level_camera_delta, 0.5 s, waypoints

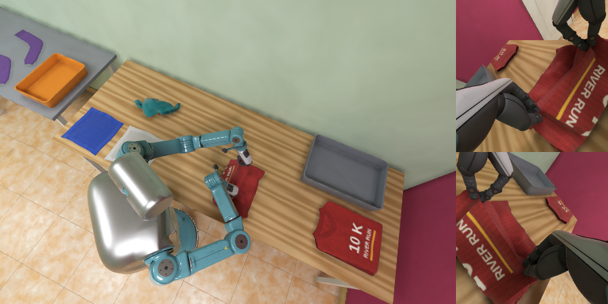R 93 1185 337, -13 99 3, 98 14 -18, 0, tips 11 38 125, 22 48 125, 4 52 126. L 173 1185 511, -11 99 8, -78 -14 61, 0, tips 17 -36 124, 21 -51 126, 7 -50 125. Base. Camera 1296, 7 90 44, 100 -8 0

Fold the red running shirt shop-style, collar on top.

R485511506499500496500t508532485i497480490m501489494 L487512508497500495500t502472487i499519491m498509495 B500500500
